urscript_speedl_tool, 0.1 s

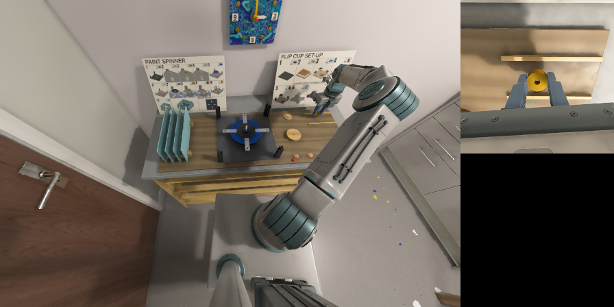R 483 611 626, 0 100 0, 99 0 17, 29. Base. Camera 660, 0 86 51, 100 0 0

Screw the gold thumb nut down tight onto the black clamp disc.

speedl(in_tool([-0.007, -0.098, -0.075, -0.01, 0.02, -0.68]), a=5)
rq_move(203)
set_base([0.000, 0.000, 0.00])
